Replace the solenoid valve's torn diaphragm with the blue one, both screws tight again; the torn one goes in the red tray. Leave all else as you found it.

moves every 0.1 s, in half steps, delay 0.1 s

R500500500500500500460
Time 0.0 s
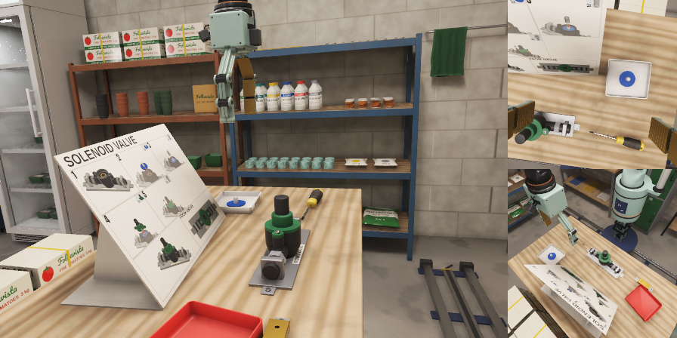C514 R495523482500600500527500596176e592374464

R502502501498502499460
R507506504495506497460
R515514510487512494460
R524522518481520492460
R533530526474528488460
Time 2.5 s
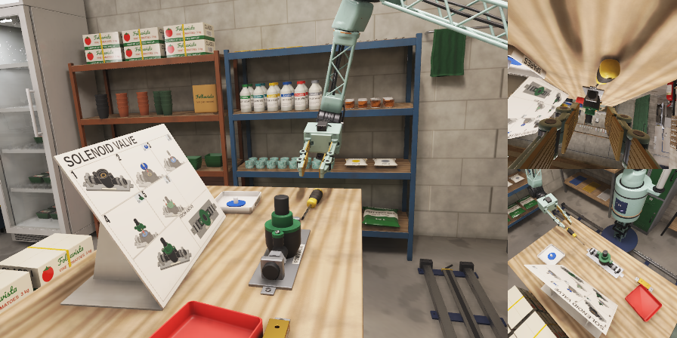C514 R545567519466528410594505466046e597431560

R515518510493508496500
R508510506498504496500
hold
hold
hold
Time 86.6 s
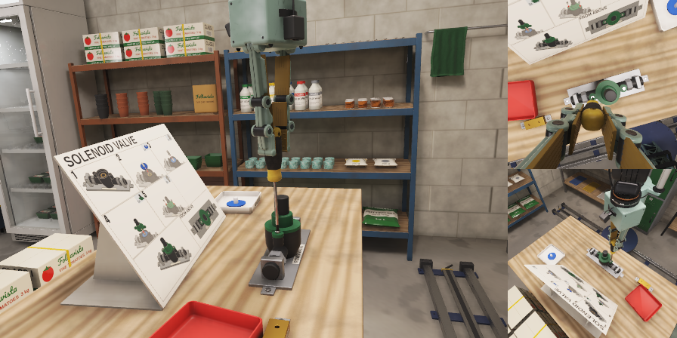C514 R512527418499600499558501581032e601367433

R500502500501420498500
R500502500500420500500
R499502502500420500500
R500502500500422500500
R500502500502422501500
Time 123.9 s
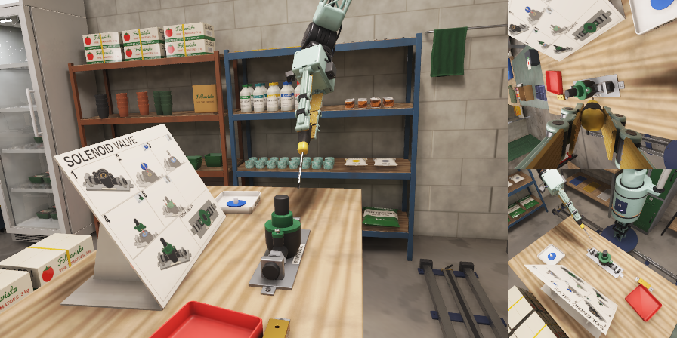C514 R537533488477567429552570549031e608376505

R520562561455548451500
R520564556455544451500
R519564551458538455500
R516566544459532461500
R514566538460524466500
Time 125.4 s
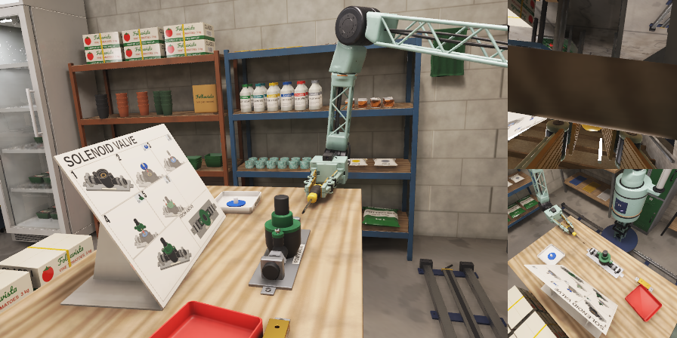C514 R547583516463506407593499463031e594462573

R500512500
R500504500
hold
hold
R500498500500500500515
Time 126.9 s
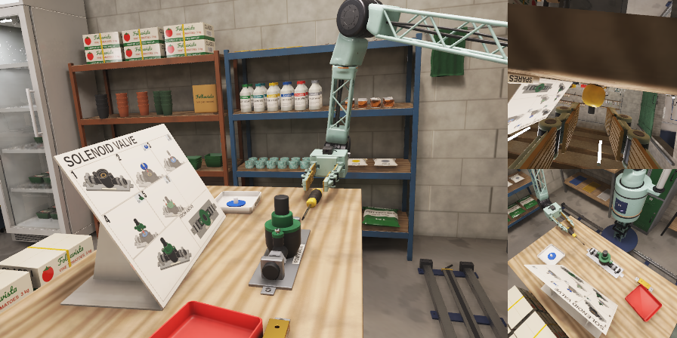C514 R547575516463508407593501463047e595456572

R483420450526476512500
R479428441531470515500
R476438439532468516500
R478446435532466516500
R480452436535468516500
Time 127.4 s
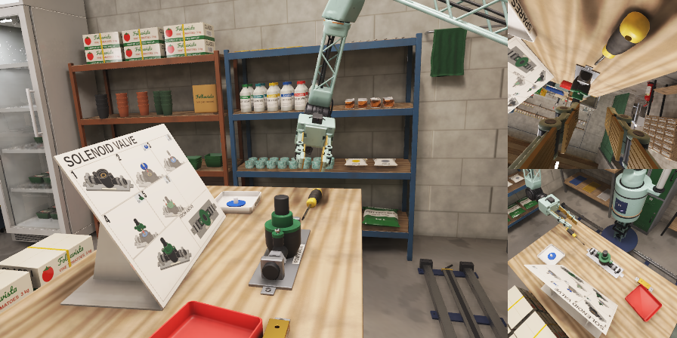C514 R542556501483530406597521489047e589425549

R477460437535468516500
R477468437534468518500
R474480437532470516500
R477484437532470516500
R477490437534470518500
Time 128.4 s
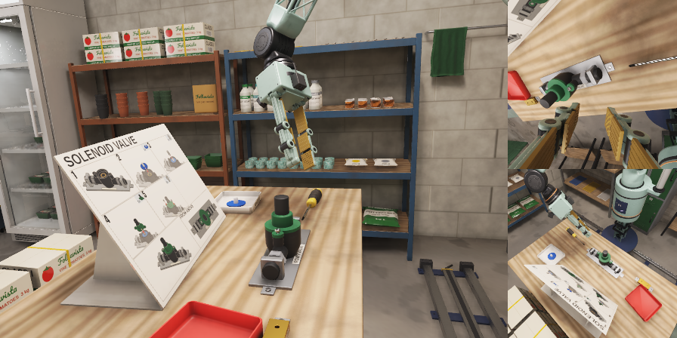C514 R529547466512582445572532562047e585385488

R474506427537472517500
R472502426536470519500
R472498426533470519500
R472496426532472516500
R474490427531474515500
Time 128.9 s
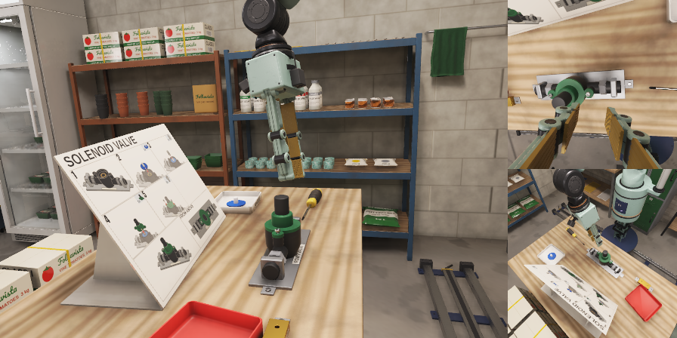C514 R521548446509597477546516587047e588376459

R474490435526478515500
R480490446520482513500
R486494462515486510500
R490498475510492507500
R494498487
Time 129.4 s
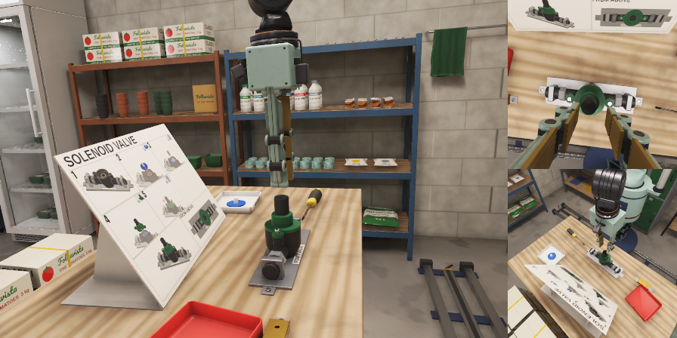C514 R515546431501600499528500596047e592373439

hold
R499500502499498502500
R500500500
hold
R500504500
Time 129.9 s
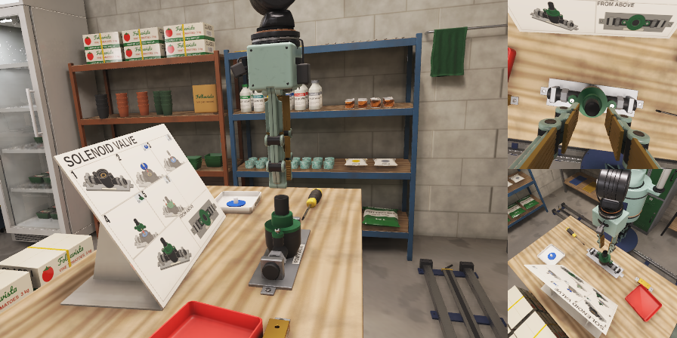C514 R515545430500600500527500596047e593372437

R500514500
R500528500
R499544502
R497548501
R497542501
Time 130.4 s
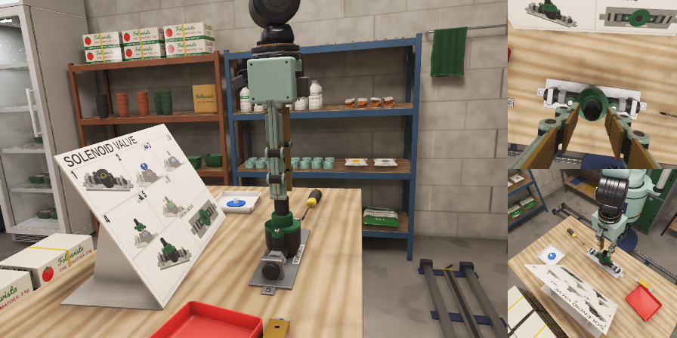C514 R515553430500600500527500596047e589375437

R500530500
R500522500
R500512500
hold
hold
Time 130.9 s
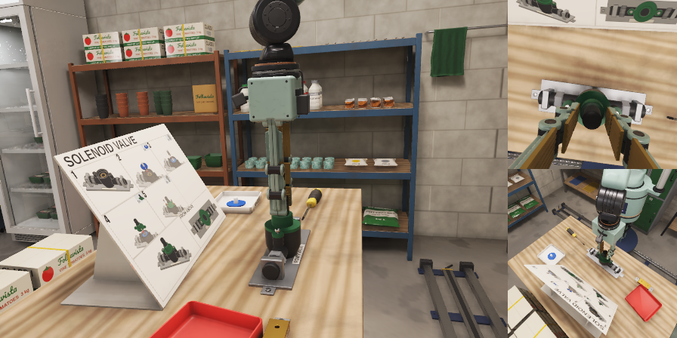C514 R514559430500600500527500596047e584379436

R500500500500498500460
R500500500500498500460
R500500500500500500460
R500500500500500500461
hold
hold
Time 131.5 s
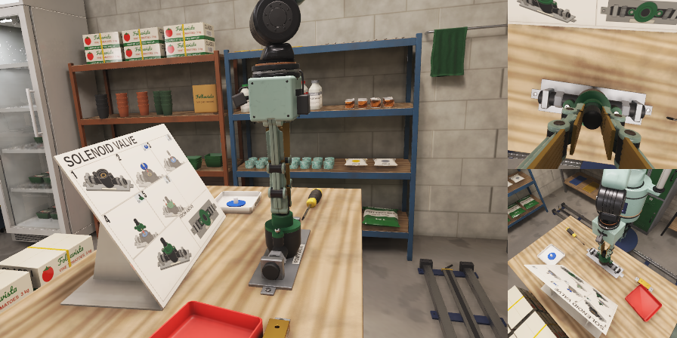C514 R514559430500600500526500596029e584379436

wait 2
R500500500
R500498500
R500494500
R500490500
R500490500
R500494500
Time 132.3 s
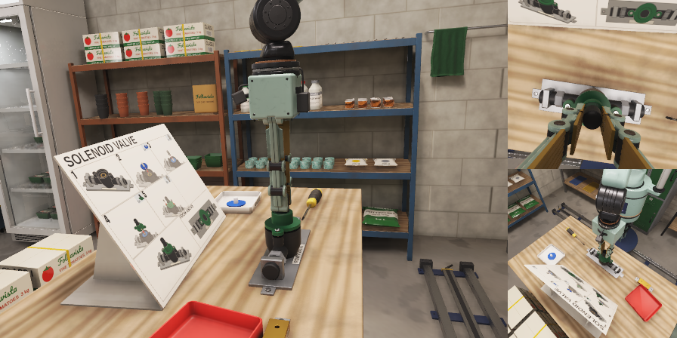C514 R514558430500600500526500596029e584379436

R500496500
hold
hold
hold
R500488500
R501474498
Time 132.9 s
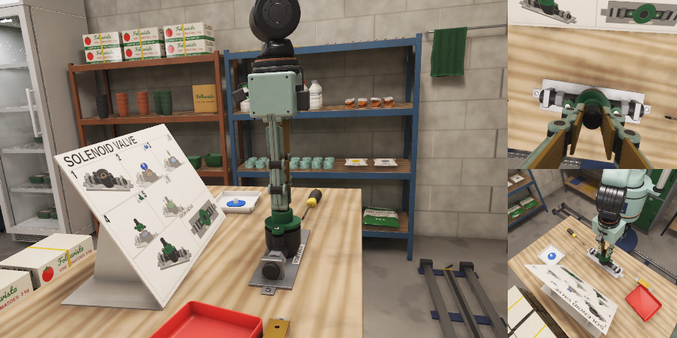C514 R514557430500600500526500596029e585378436

R507456497
R518448495
R550464485
R580488476
R592516472
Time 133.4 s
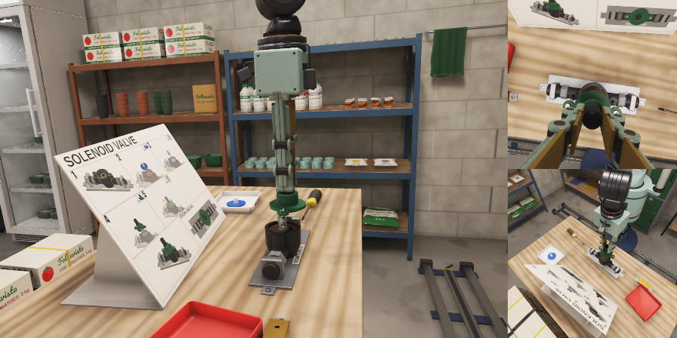C514 R520548428499600500526500596029e594371436

R586536475
R554564483499500494500
R526584493
R506584499
R503568499
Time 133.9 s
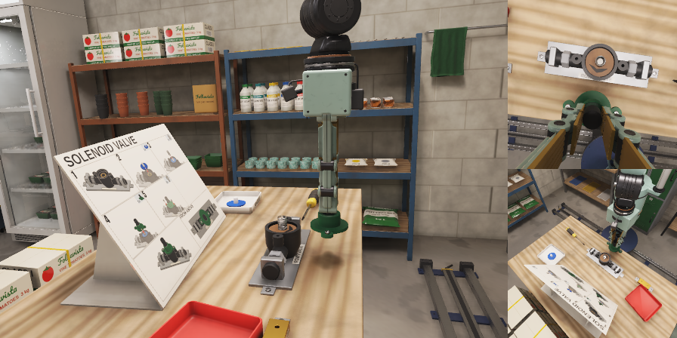C514 R537561423499600500527500596029e593372431

R502546501
R502534501
R502520501
R498514499
R500506500
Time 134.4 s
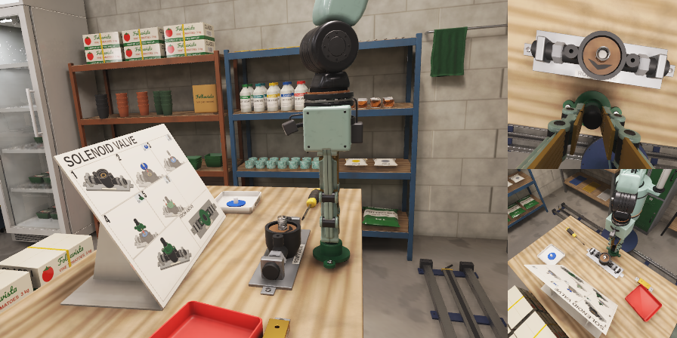C514 R538574423500600500527500596029e583380430

hold
hold
hold
R498500499500500500517
hold
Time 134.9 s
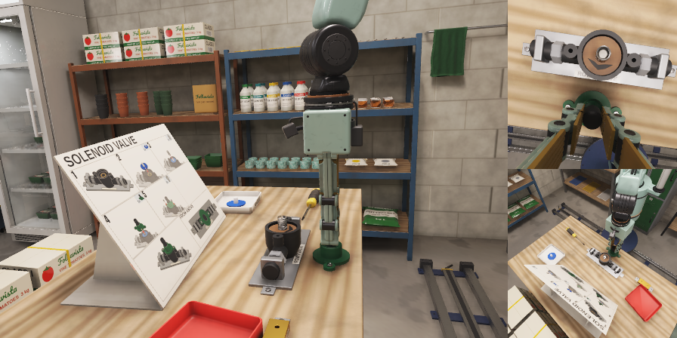C514 R538574423500600500527500596029e582381430

hold
hold
R500494500
R502484501
R500464500
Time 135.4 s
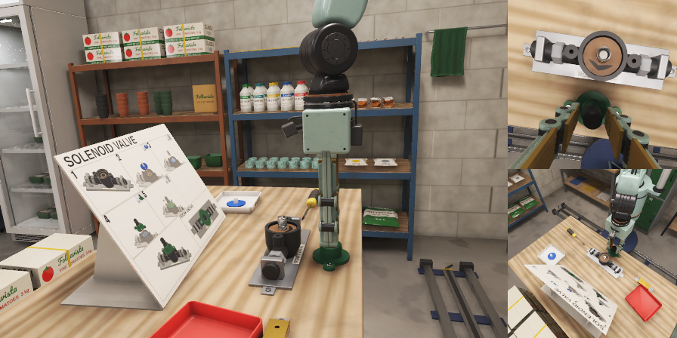C514 R537574423500600500527500596046e583381430

R500446500
R486438503500500500490
R466442511
R442458519
R424478524
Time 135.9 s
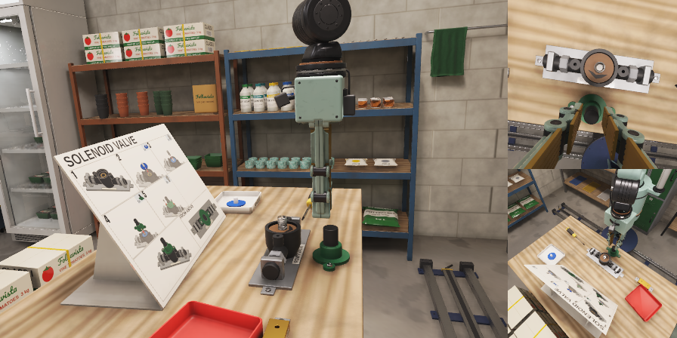C514 R533559424499600500526500596036e592373432

R421496522
R433502518
R451500516
R469500511
R482500505
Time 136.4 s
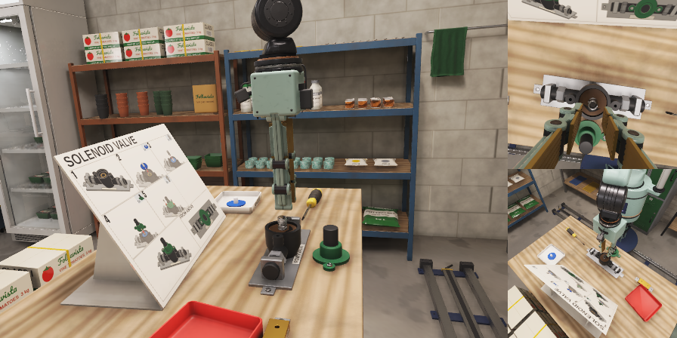C514 R516557430501600500527500596036e585378436

hold
hold
hold
hold
R500508500
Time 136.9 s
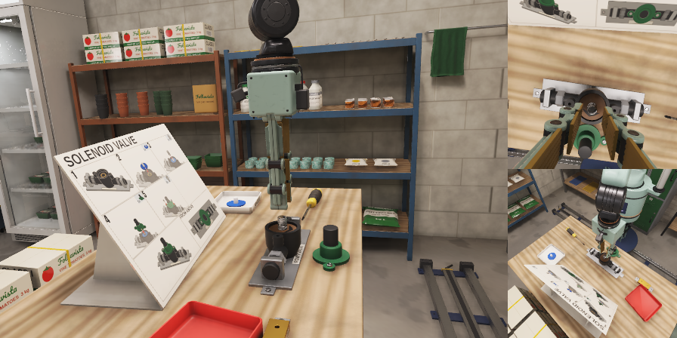C514 R514557430500600500527500596036e585378437

R500516500
R500528500
R500536500
R500536500500502500500
R500528500
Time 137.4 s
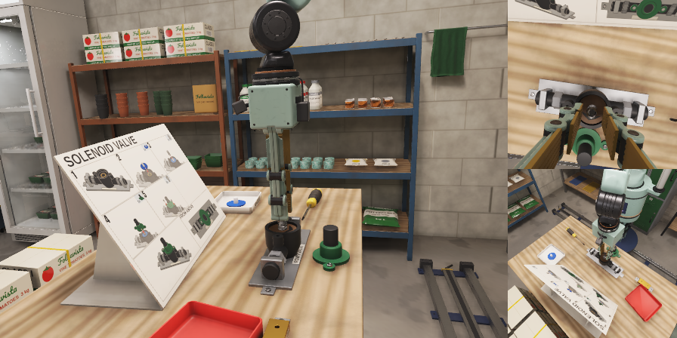C514 R514564430500600500527500596036e581381436

R501518498
R500514500
R500508500
hold
hold
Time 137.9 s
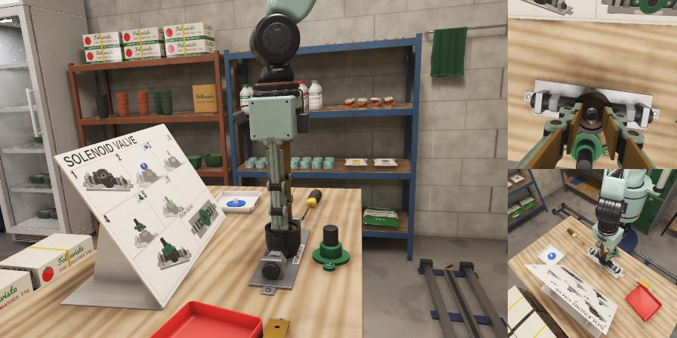C514 R514568430500600500527500596036e578384436

R500498500500500500480
hold
R500500500
hold
hold
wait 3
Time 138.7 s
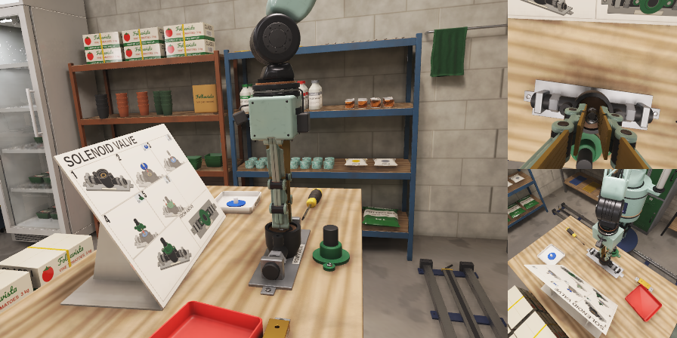C514 R514568430500600500527500596020e578384436

hold
R500500500500500500494
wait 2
R500490500
R500476500
R502458497
R504448486
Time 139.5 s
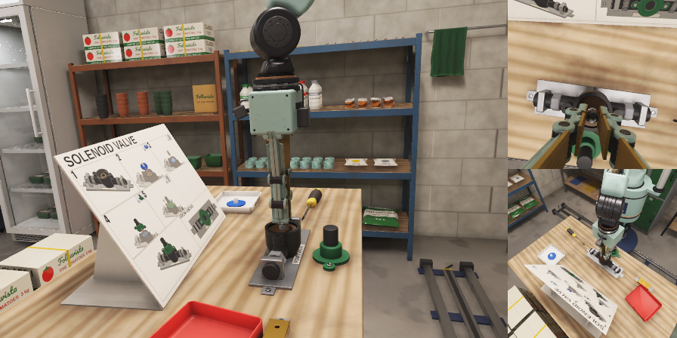C514 R514564430500600500527500596020e580382436

R513462456
R521486425
R524502408
R528506403
R529516404
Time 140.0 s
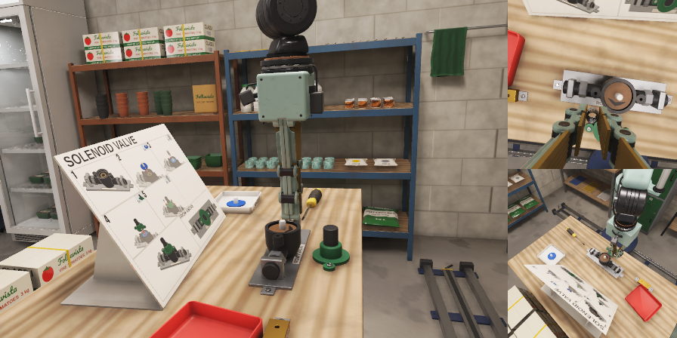C514 R519558413500600501527499596020e587378427

R527532412
R517556437
R508576467
R503578488
R501564498
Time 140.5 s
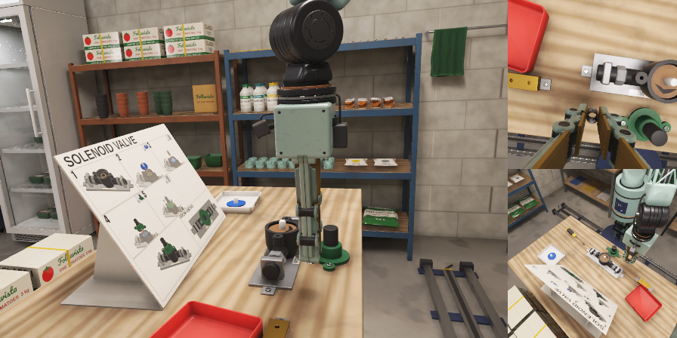C514 R524572396501600501527498596020e582384413

R499548502
R499534502499500502500
R502522501
R500516500
R502508501
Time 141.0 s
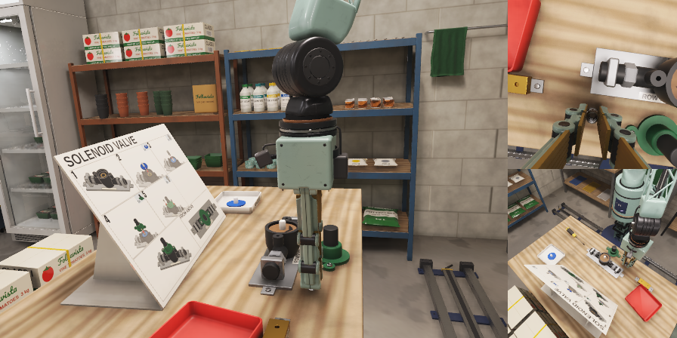C514 R524582396500600500527500596020e575392411

hold
hold
hold
R498500499500500500514
hold
R500500500
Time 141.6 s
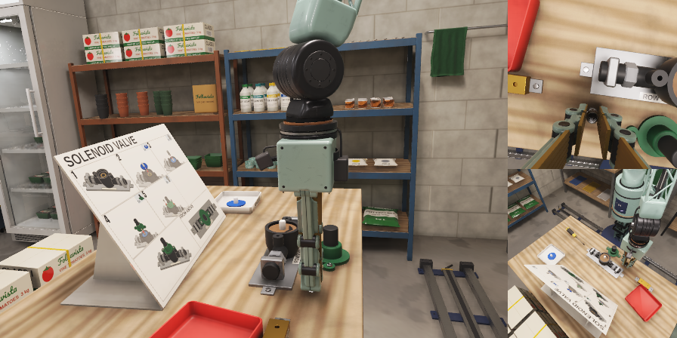C514 R524583396500600500527500596020e574392411

hold
hold
hold
hold
R500490500
R500478500
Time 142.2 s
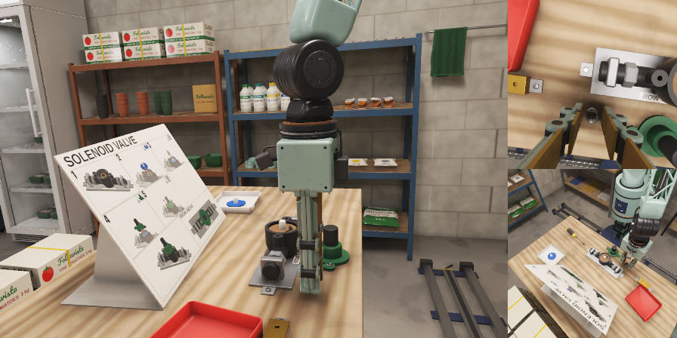C514 R524582396500600500527500596034e574392411

R500458500
R499444502
R498436506
R497436515500500500496
R491442535
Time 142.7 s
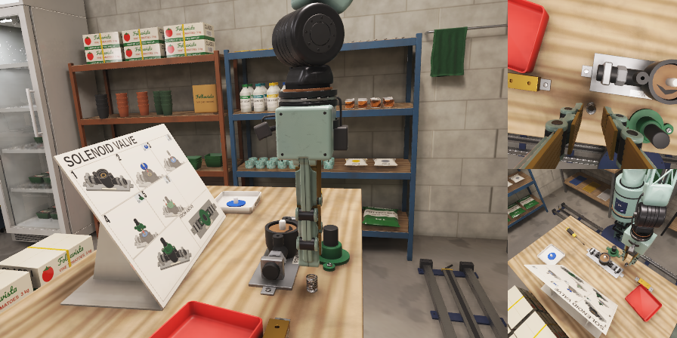C514 R524569397499600500527500596034e582384414

R484454557
R477474576
R473490588
R473496588501500498500
R477496578
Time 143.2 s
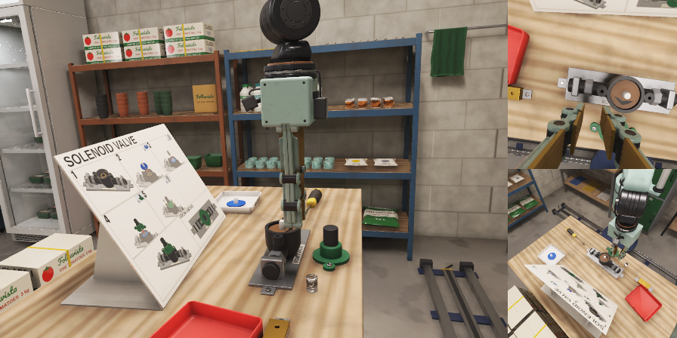C514 R519560415500600499527501596030e586378426

R483498563
R486500551
R491500532
R495500518
R497500508
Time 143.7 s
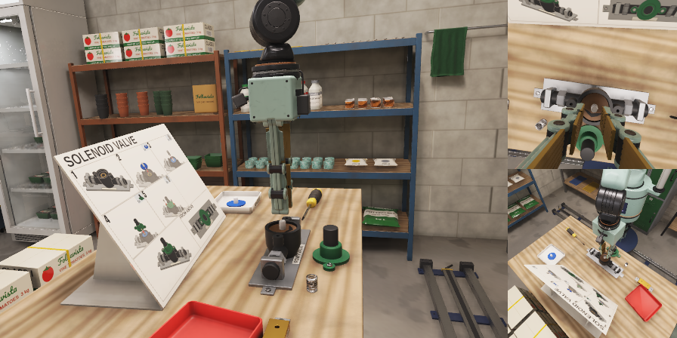C514 R515559429500600499527501596030e583379436

hold
hold
hold
R500510500
R500522500
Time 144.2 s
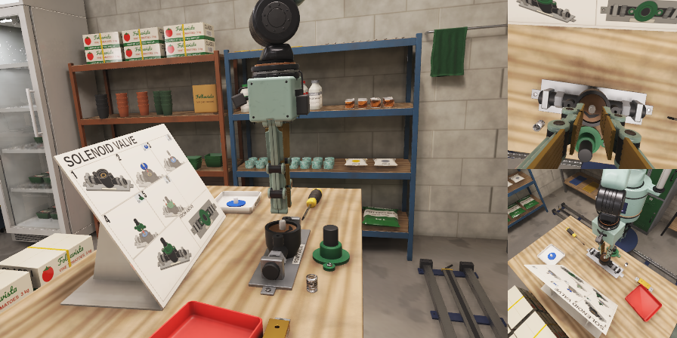C514 R514560430500600500527500596030e583379436

R500534500
R500536500
R500528500
R500520500
hold
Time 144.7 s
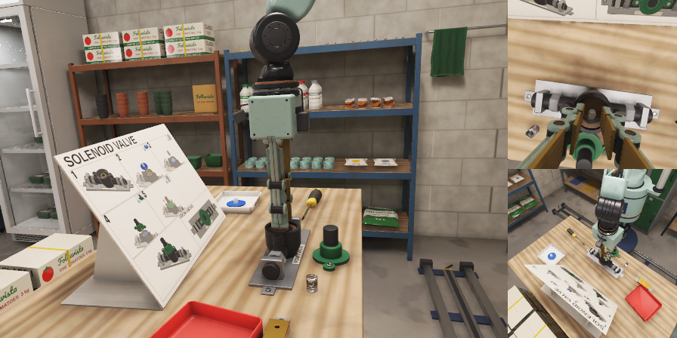C514 R514568430500600500527500596030e578384436

R500502500
hold
R500500500500500500480
hold
hold
hold
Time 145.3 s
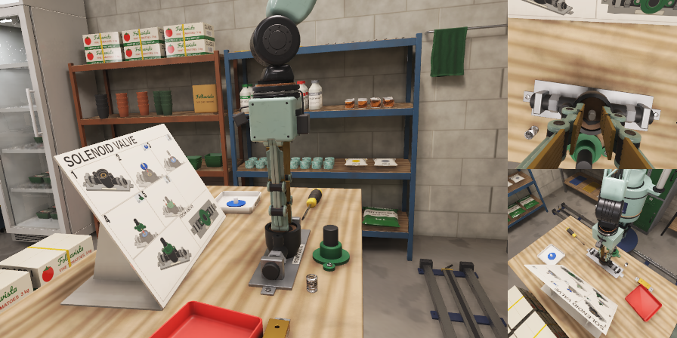C514 R514568430500600500527500596030e577384436

hold
R500500500500500500496
hold
R500500500500500500496
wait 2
R500490500
R501478498
R497462491
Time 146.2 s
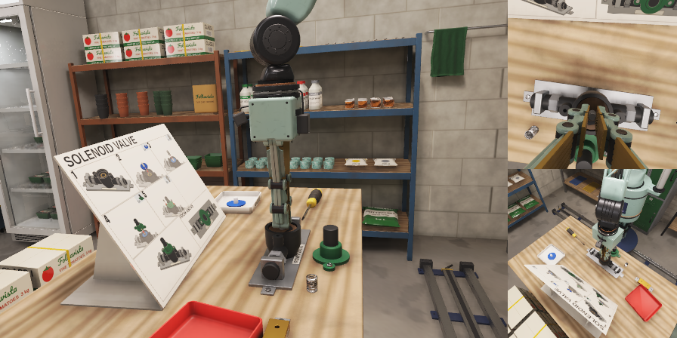C514 R514568430500600500527500596012e578384436

R489456476
R476470449
R461490424
R456504411
R457502409
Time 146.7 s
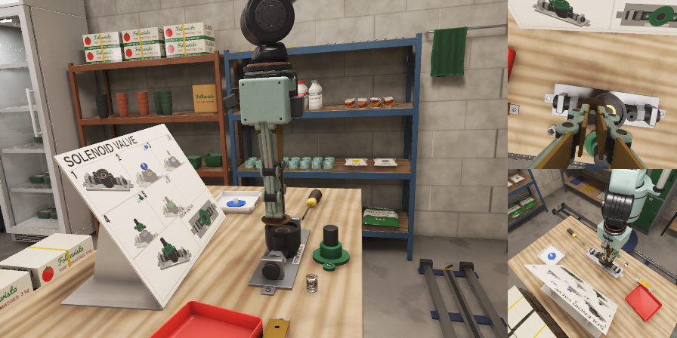C514 R509560420500600500527500596012e581382430

R457500409
R455500408
R457502409
R456502411
R456502411
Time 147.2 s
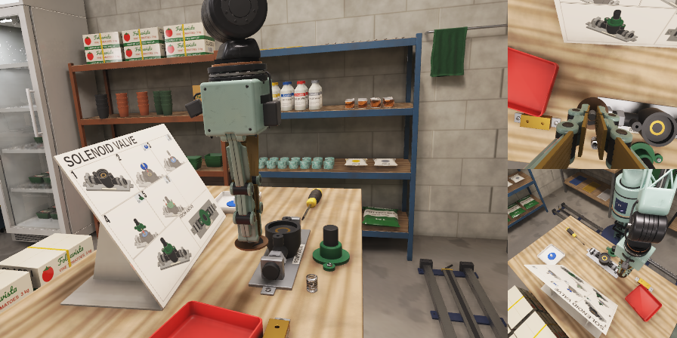C514 R497560395501600501527498596012e575390415

R456502411
R457502409
R457502409498500503500
R460506419
R466512432
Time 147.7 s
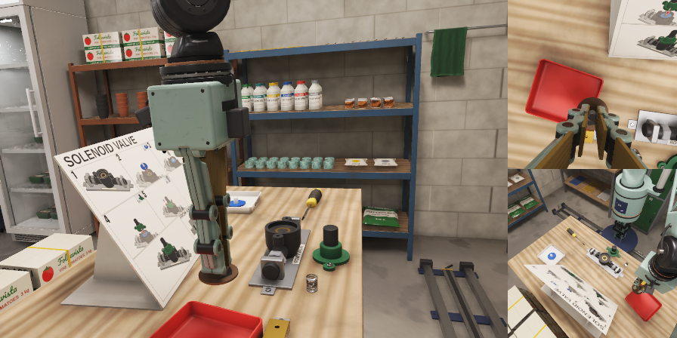C514 R485560370501600501527498596012e570400401

R476526453
R487536472
R495532489
R498520499
hold
